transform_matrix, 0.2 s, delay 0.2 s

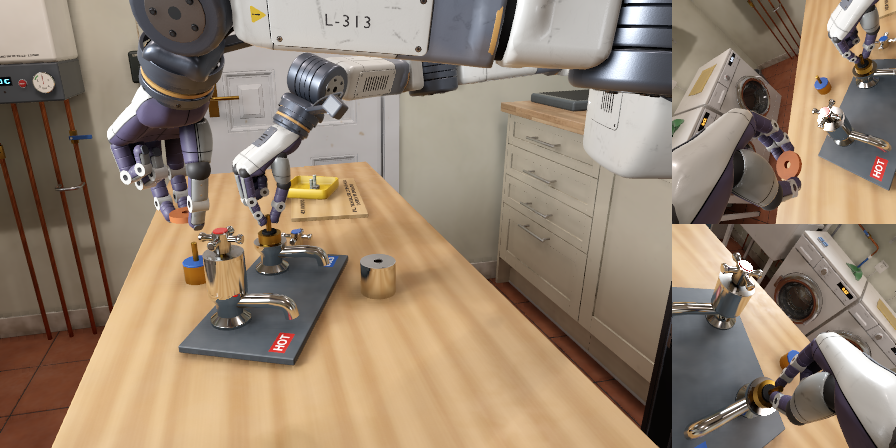R 653 181 101, 0 0 -100, 82 58 0, 0, tips 15 35 124, 16 53 125, 6 45 63, -10 43 56, -22 41 51. L 649 446 203, 0 0 -100, -77 64 0, 27, tips 14 -24 124, 24 -66 125, 6 -66 125, -10 -43 56, -22 -42 51. Base. Camera 412 912 368, 17 -92 -35, -99 -16 -4
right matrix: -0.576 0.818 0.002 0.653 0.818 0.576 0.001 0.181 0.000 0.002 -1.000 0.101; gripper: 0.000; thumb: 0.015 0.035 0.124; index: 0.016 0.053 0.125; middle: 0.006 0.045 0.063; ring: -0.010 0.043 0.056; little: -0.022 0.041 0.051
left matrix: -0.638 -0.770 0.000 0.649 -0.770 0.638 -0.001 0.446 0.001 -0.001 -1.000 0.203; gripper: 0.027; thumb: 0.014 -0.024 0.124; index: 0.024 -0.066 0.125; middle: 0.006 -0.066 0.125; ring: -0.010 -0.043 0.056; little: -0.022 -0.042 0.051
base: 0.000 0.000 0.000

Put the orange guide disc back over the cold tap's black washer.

right matrix: -0.576 0.818 0.002 0.653 0.818 0.576 0.001 0.181 0.000 0.002 -1.000 0.093; thumb: 0.016 0.043 0.122; index: 0.017 0.045 0.122; ring: -0.010 0.042 0.057; little: -0.021 0.041 0.052
left gripper: 0.012; thumb: 0.015 -0.034 0.122; index: 0.023 -0.060 0.123; middle: 0.006 -0.061 0.123
